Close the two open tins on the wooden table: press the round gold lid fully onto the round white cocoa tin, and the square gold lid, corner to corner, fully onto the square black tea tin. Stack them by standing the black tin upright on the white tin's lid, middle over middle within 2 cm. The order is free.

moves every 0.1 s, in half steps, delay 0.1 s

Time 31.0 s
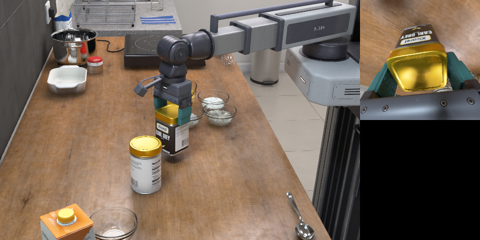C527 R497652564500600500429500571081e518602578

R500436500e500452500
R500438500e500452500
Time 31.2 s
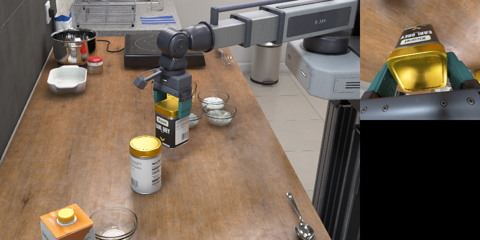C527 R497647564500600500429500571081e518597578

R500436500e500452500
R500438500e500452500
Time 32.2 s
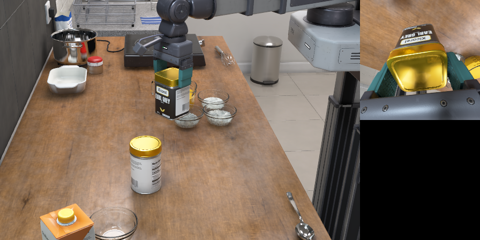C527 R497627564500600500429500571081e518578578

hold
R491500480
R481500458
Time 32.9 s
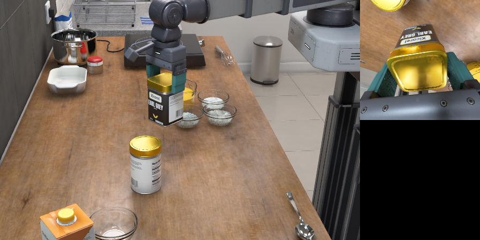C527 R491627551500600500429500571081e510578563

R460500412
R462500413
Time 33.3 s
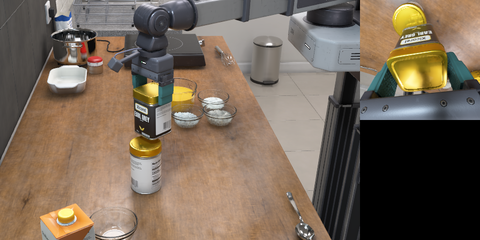C527 R484627533500600500429500571081e502578547

R485500467
hold
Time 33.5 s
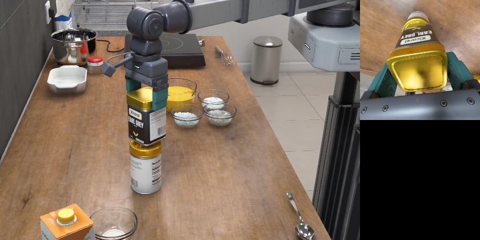C527 R482627529500600500429500571081e501578544

hold
hold
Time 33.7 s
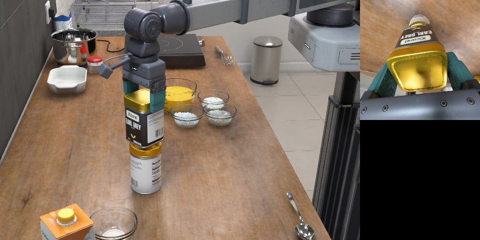C527 R481627527500600500429500571081e500578543

hold
hold
hold
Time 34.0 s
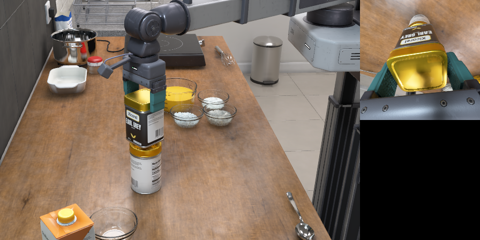C527 R481627527500600500429500571081e500578543

hold
R500504500
R500512500e500514500
R500520500e500522500
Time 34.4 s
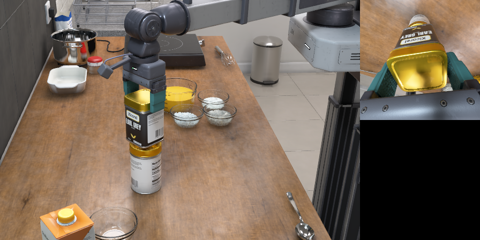C527 R481628527500600500429500571081e500579543

R500518500e500520500
hold
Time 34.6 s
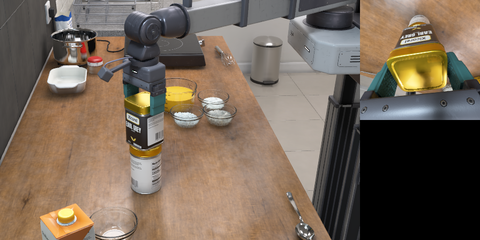C527 R481630527500600500429500571081e500581543

hold
hold
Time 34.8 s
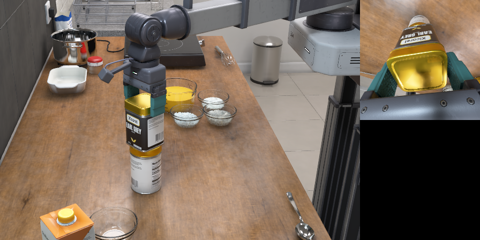C527 R481630527500600500429500571081e500582543

R500502500500500500513
hold
hold
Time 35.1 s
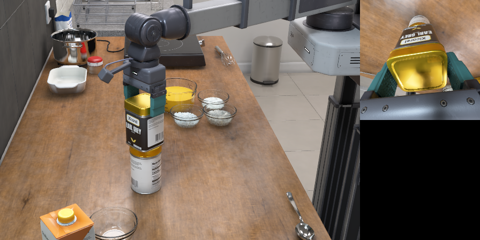C527 R481630527500600500429500571081e500582543

hold
hold
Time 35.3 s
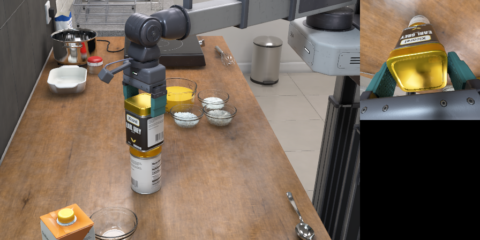C527 R481630527500600500429500571090e500582543

hold
hold
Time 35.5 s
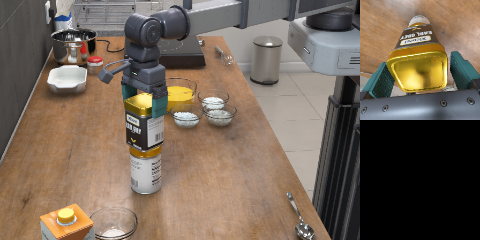C527 R481630527500600500429500571094e500582543

hold
R500498500
R500486500e500486500
R500468500e500468500
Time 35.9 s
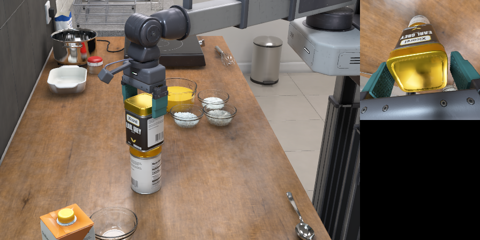C527 R481630527500600500429500571094e500581543

R500450500e500456500
R500440500e500450500
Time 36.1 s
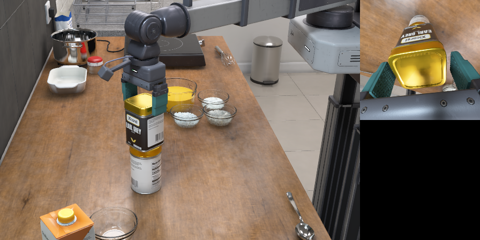C527 R481628527500600500429500571094e500579543

R500438500e500452500
R500440500e500452500
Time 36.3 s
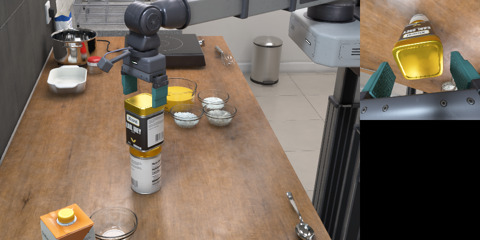C527 R481623527500600500429500571094e500574543

R500448500e500452500
R500464500e500464500
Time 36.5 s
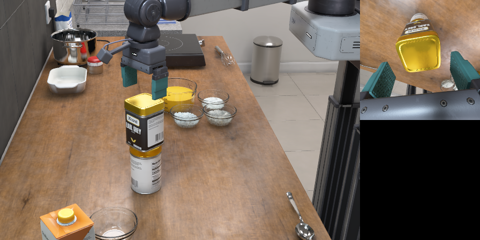C527 R481616527500600500429500571094e500566543

hold
hold
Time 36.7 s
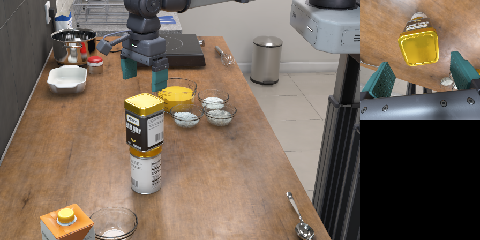C527 R481613527500600500429500571094e500564543

hold
hold
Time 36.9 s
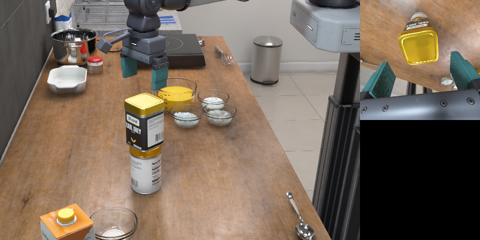C527 R481613527500600500429500571094e500564543

hold
hold
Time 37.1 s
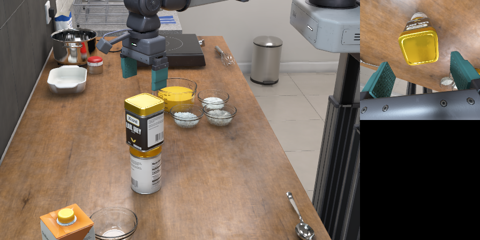C527 R481613527500600500429500571094e500564543

hold
hold
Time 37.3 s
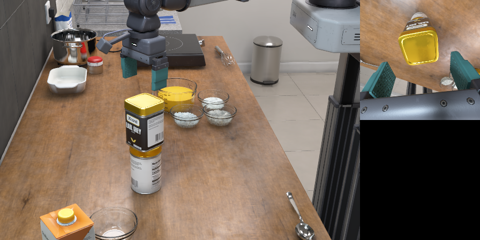C527 R481613527500600500429500571094e500564543

hold
hold
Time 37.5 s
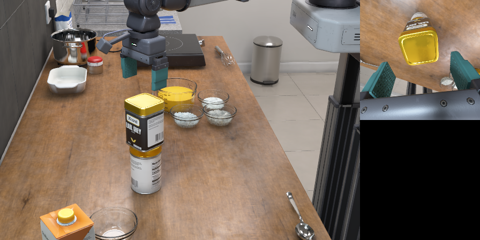C527 R481613527500600500429500571094e500564543

hold
hold
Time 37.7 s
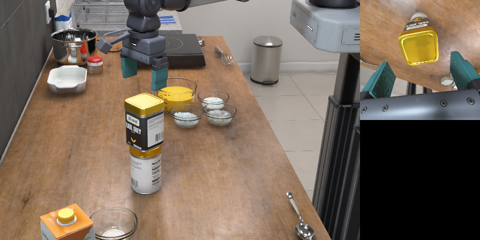C527 R481613527500600500429500571094e500564543

done
